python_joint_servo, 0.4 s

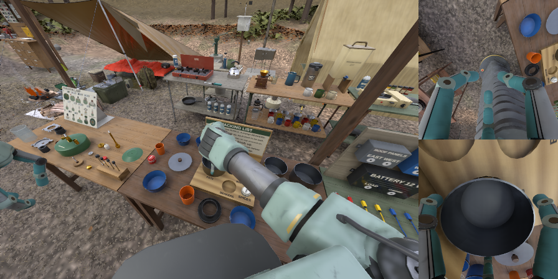R joints 81 -19 123 46 51 68 42, 623 -192 89, 0 0 -100, -9 100 0, 142, tips 0 -90 141, 78 44 142, -78 45 142. L joints 120 67 -93 124 -114 131 -19, 354 331 464, 0 0 -100, 86 -50 0, 40, tips 0 28 147, 24 -14 147, -24 -14 147. Torso joints 495. Base. Head -15 42. Camera 108 -19 757, 71 -19 -67, -26 -97 0
right.servo_j([1.406, -0.333, 2.147, 0.805, 0.899, 1.187, 0.733])
right.gripper.move(0.142)
right.move_thumb(0.000, -0.090, 0.141)
right.move_index(0.078, 0.044, 0.142)
right.move_middle(-0.078, 0.045, 0.142)
left.servo_j([2.092, 1.177, -1.615, 2.157, -1.993, 2.292, -0.335])
left.gripper.move(0.040)
left.move_thumb(0.000, 0.028, 0.147)
left.move_index(0.024, -0.014, 0.147)
left.move_middle(-0.024, -0.014, 0.147)
torso.move(0.495)
base.move(0.000, 0.000, 0.000)
head.move(-0.260, 0.735)

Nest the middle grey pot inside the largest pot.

right.servo_j([1.483, -0.366, 2.169, 0.908, 0.890, 1.207, 0.675])
right.move_thumb(0.000, -0.090, 0.142)
right.move_index(0.078, 0.045, 0.142)
left.servo_j([2.091, 1.178, -1.615, 2.158, -1.994, 2.291, -0.334])
left.move_thumb(0.000, 0.027, 0.147)
